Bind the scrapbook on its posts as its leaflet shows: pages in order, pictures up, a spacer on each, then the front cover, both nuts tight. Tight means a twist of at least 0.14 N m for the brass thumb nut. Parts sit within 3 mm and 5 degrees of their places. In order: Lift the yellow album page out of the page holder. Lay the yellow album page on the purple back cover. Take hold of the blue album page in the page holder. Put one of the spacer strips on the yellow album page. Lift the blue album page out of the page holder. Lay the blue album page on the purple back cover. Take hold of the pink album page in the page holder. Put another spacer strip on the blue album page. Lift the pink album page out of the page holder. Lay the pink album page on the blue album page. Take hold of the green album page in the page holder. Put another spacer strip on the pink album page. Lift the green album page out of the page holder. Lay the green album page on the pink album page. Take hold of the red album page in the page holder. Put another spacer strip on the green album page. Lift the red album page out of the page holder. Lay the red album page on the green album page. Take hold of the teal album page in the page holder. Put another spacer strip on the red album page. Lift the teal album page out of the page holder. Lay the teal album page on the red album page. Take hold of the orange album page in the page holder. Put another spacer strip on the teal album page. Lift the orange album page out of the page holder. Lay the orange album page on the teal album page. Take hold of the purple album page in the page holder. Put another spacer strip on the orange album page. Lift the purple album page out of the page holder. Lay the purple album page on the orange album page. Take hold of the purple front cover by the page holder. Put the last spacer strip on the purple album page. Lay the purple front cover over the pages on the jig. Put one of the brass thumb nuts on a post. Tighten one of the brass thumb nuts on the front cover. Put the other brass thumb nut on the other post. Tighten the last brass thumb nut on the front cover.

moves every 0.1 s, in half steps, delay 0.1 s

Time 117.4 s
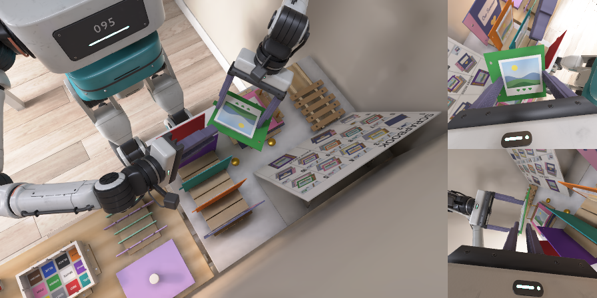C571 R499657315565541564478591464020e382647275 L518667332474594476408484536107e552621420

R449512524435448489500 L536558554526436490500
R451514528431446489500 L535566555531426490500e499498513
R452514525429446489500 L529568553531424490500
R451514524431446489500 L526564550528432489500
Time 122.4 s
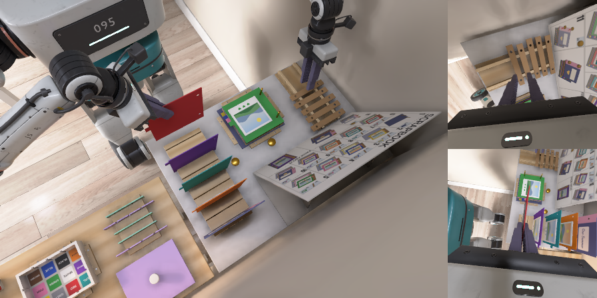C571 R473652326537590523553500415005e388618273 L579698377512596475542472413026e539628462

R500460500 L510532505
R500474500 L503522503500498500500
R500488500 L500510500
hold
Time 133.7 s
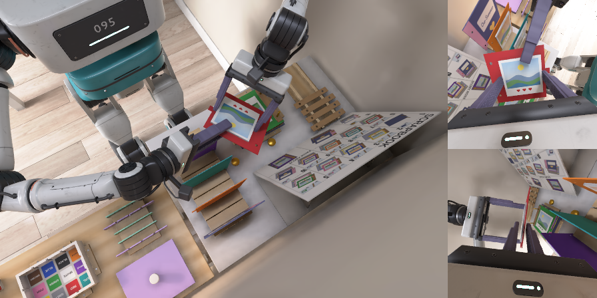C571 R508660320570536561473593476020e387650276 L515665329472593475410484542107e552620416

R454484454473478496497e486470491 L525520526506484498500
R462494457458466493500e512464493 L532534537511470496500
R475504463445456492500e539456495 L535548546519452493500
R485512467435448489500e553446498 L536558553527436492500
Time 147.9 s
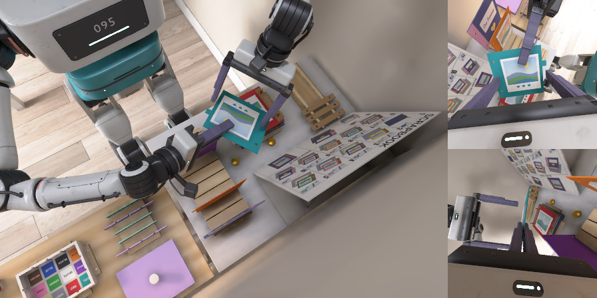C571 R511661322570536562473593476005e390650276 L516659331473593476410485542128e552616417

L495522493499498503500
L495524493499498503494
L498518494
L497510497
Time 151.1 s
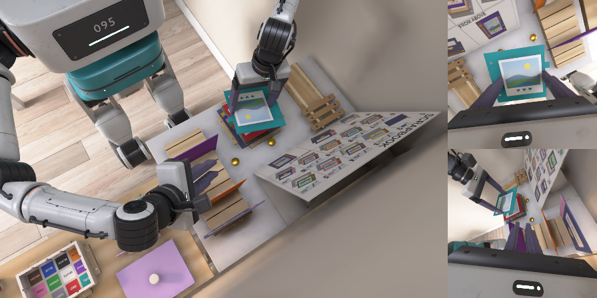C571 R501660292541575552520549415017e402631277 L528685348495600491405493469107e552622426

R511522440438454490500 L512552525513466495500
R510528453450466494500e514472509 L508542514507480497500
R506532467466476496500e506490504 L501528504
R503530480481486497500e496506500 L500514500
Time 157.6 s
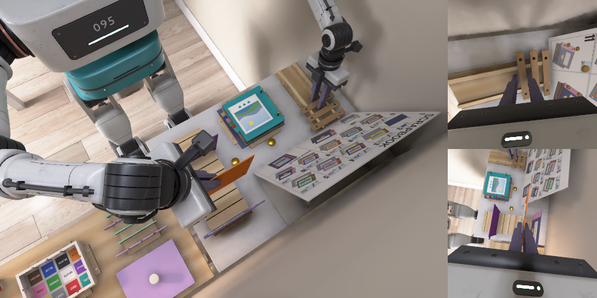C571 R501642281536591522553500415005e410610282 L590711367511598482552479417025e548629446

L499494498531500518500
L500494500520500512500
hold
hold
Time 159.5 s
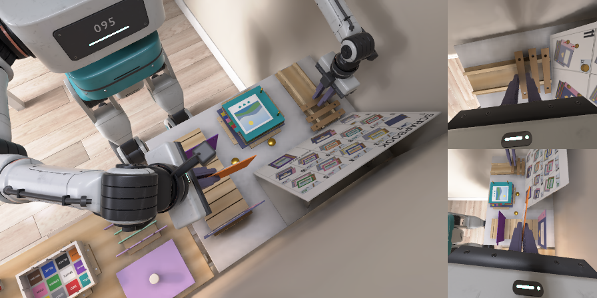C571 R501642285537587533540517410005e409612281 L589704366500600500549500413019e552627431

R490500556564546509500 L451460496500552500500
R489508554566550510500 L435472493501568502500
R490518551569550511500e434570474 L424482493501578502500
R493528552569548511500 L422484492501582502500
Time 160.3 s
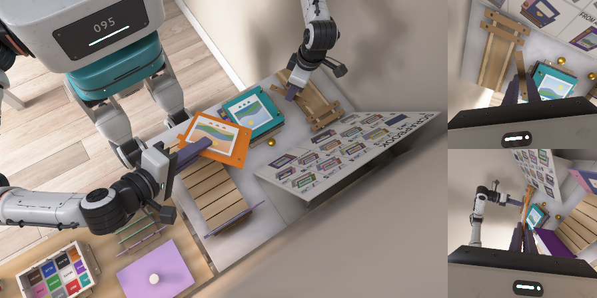C571 R497651307564544563479589460005e385641274 L559694364501600500448500415019e550625438

R497516514523516504500 L439502494501564502500e501496497
R498508507512508502500 L455512494501546502500
L471518497501530502500
L487520499500514500500
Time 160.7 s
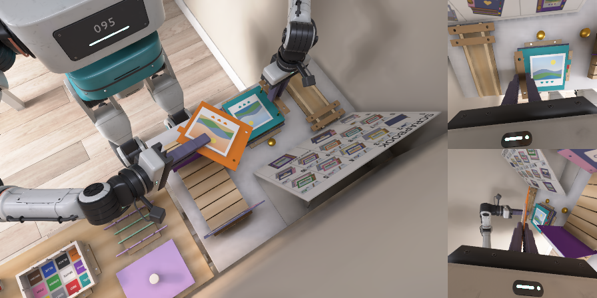C571 R497654309570536562473593476005e377648274 L548695363500600500417500444019e550624438

L497516499
L500510500
hold
hold
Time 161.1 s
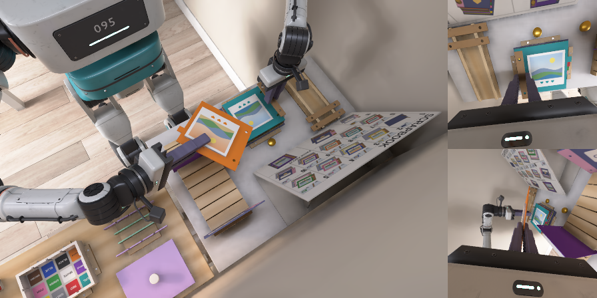C571 R497654309570536562473593476005e377648274 L547698362500600500415500447019e550625437

hold
L500502500
L502504499498500501500
L503508501
L501512502
L500520500
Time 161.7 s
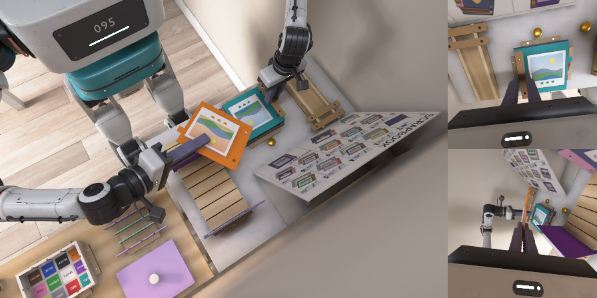C571 R497654309570536562473593476005e377648274 L547699362500600499415500447019e550625438

L500526500
L500522500
L500514500500500500510
L500506500500500500507
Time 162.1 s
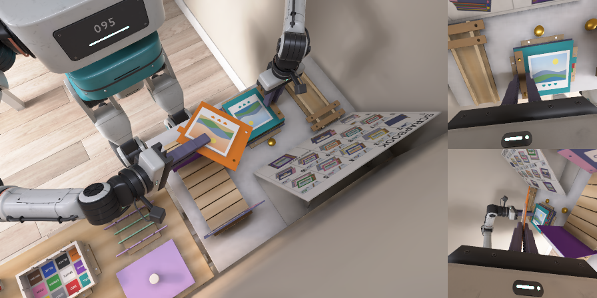C571 R497654309570536562473593476005e377648274 L547703363500600500415500447019e550627437

L500502500
hold
hold
hold
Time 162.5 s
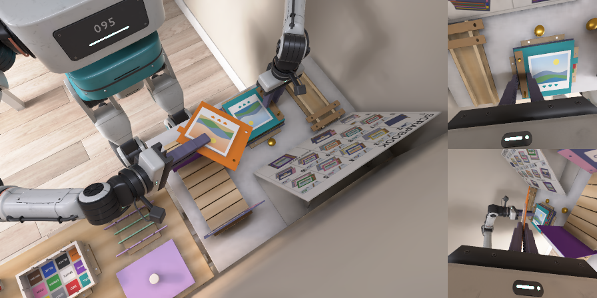C571 R497654309570536562473593476005e377648274 L547704363500600500415500447026e550627437

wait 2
L500488500500500500507
L497470497498502501528
L490446487496510501500
L483424474493520503540
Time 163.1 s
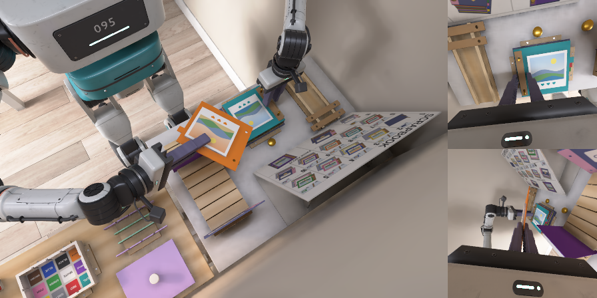C571 R497654309570536562473593476005e377648274 L546700362499600499414499449030e550626438

L472404457489534504540
R503500501 L465390445485544506540e504468473
R509504507 L458386437481550507528e504464466
R517508515 L450392434480556508523
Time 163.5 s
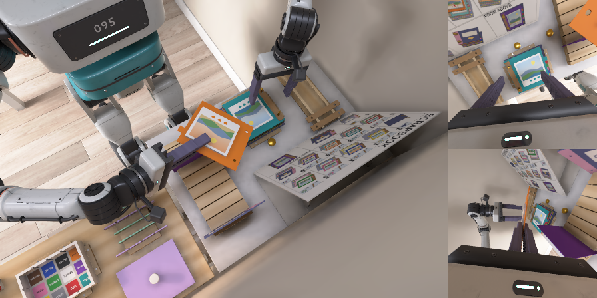C571 R497654310570536562473593476005e377648274 L540678352495599490404492474109e551621434

R530516527 L441412431480558508500
R543524537e536504503 L432434432480558508503
R547526544 L429462440480552508500
R546522540 L432482452481546507500
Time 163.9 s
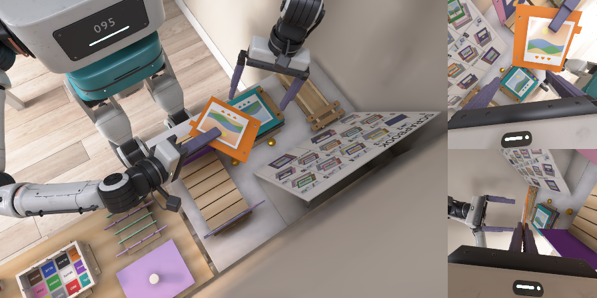C571 R504658316569536562473593476005e383649275 L527660337482596479403486519128e551616424

R536518531 L448496467487534505500
R523512519 L466502479491520506500e500500483
R510504509 L483500490495508504500e500498494
L495500498498502501500e500500500
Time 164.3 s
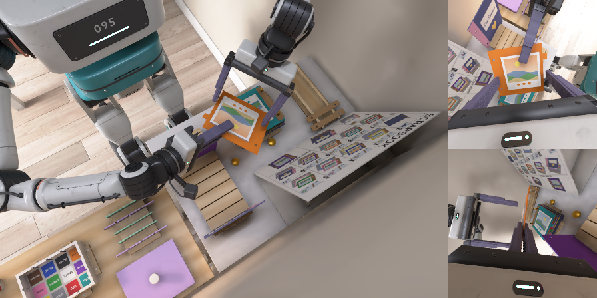C571 R511661322570536562473593476005e390650276 L517659331473593477410485541128e552616417

L500500500e500498504
hold
hold
L499508498
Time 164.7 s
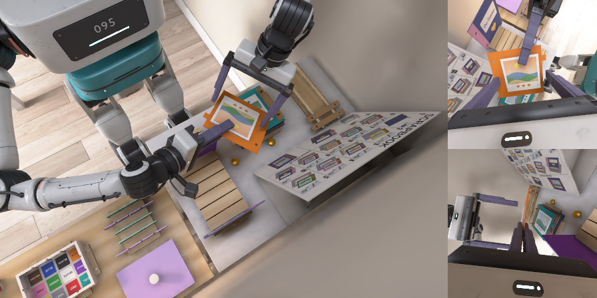C571 R511661322570536562473593476005e390650277 L516659331473593476410485542128e552615417

L498516494
L494522491498500501500
L494524491499500503494
L495518493
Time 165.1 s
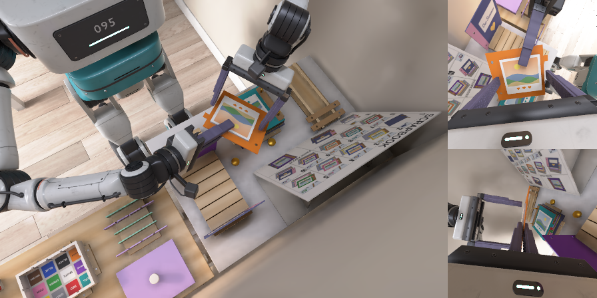C571 R511661322570536562473593476005e390650277 L516663329473593476410485542128e552617417

L497512497
hold
L500502500
hold
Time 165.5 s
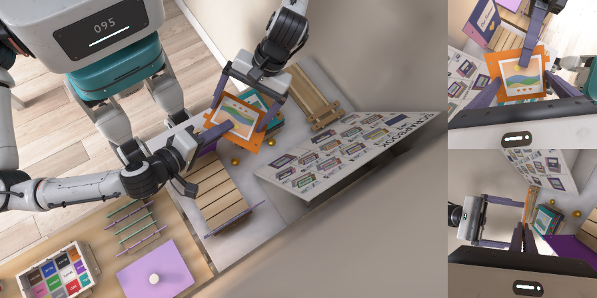C571 R511661322569536562473593476005e390650276 L515665329472593476410484542122e552618416

L500500500500500500472
hold
L500502500
hold
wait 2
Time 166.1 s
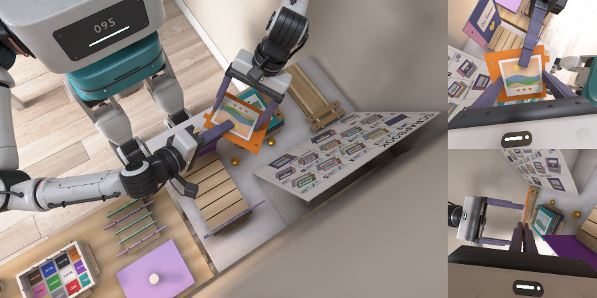C571 R511661322570536562473593476005e390650276 L515665329472593476410484542107e552618417

R498498501502498499515
hold
hold
hold
hold
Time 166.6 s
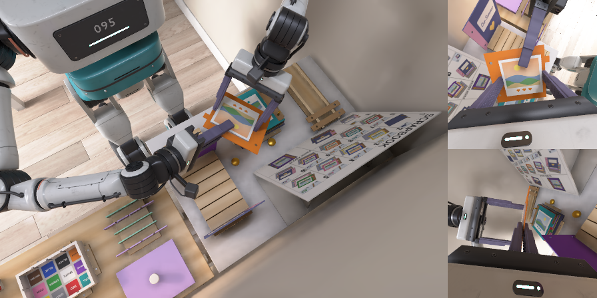C571 R511661322569536562473593476015e390650277 L515665329472593476410484541107e552618416

R500502500500500500500
R496500495
R487494488
R473488476498498501500 L503500501
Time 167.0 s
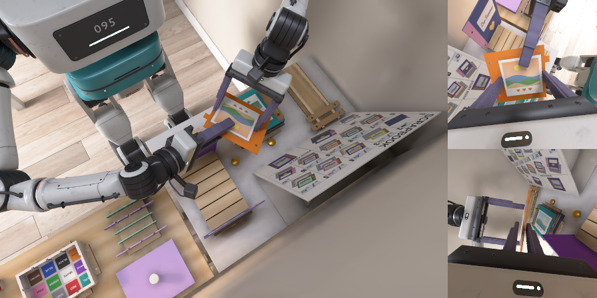C571 R510661322569536562473593476020e390650276 L515665329472593476410484542107e552618417

R458482465496496500500 L507502506
R448480460488490496497 L515510516502494499500
R446484466474480495500e475472491 L524522527506486498500
R452492476458466493500e501460491 L532536539511470496500
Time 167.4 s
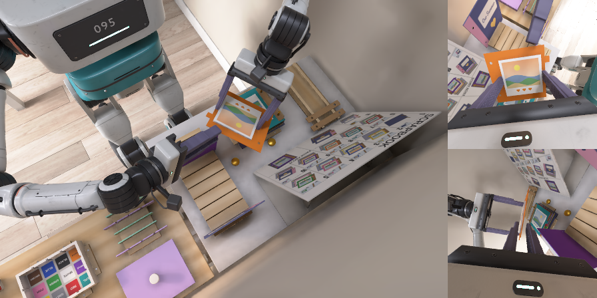C571 R501657314567539563476592468020e383649275 L517667331473593476409484539107e552618419

R461504488442456490500e523456493 L538548547519452493500
R466512496435450489500e535454495 L538558552526436490500
R469514497431446489500e535448497 L535564557530424488500
R470516495429446489500 L530566555530424488500
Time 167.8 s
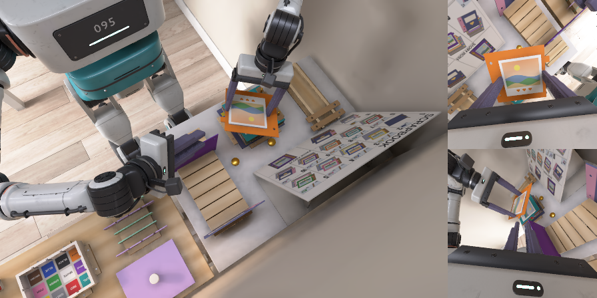C571 R492658312550562561501570428017e386640273 L525678342488598483401487497107e552620425

R470516495429446489500 L524566551529432491500
R474516493435448489500 L517562538523448493500
R477522492442454490500 L512554525513466495500
R483526494456466492500 L508542514507480497500
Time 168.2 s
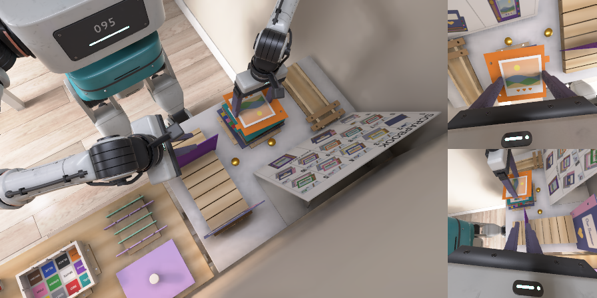C571 R486662310536584540538526411017e391630273 L530692351499600498412498452107e552622425

R490530495470478495500 L502528506
R494530496484488498500 L499514498
R497524499493494498500 L499506498
R498516501
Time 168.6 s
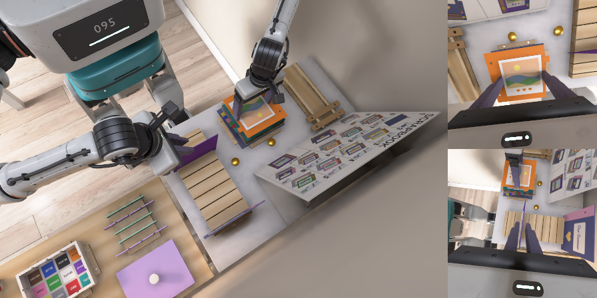C571 R484668309534590527552506415017e391629273 L531697352500600500415500447107e552624424

hold
hold
hold
R500508500 L501502502
R500520500e496504500 L501508502499498498500
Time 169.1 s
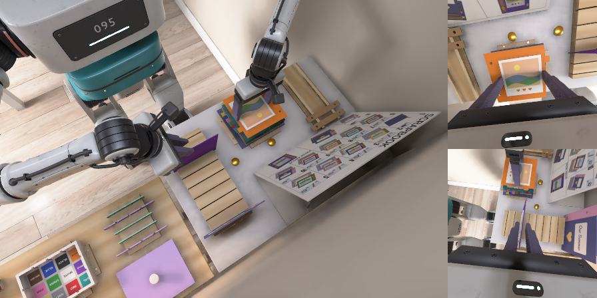C571 R484669309534590527553506415017e391630273 L531697352500600500415500447107e552624424

R499538503e496510500 L500518500
R500550504 L500526500e500506496
R499556503 L500524500e500500500
R498548501 L500516500500500500510
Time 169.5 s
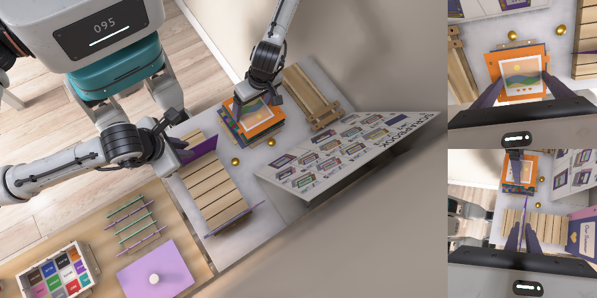C571 R484677310534590527553506415017e390632273 L531701353500600500415501447107e552625424

R498536501 L500510500500500500509
R501518502
R499510503
hold
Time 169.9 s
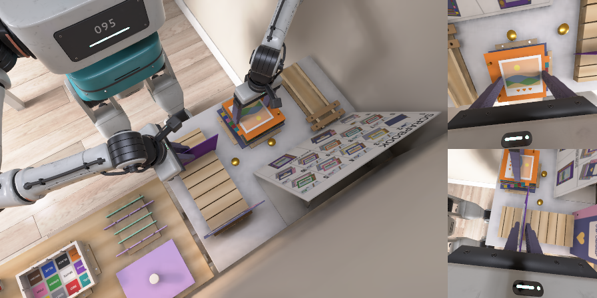C571 R484685310534590527553506415017e389637273 L531703353500600500415500447108e552625424

hold
R500500500500500500483
hold
hold
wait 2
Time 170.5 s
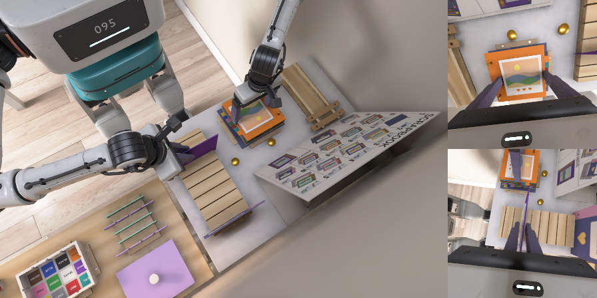C571 R483685310534590527553506415007e389637273 L531703353500600500415500447116e552625424

hold
hold
hold
R500500500497500497500 L500490500
R498500505492500497500 L504478500498496501492
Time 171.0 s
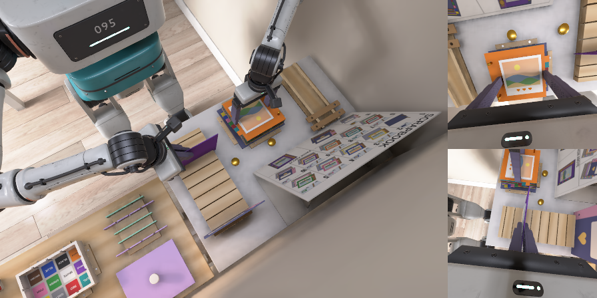C571 R483685310534590528553506415005e389637273 L531703353500600500415500447116e552625424

R498500505491500495500 L520470503497484503500
R497500503494500496500 L540468504495470504477
R498492501497500497500 L567474506494452507500
R500480500 L589484508492438507465
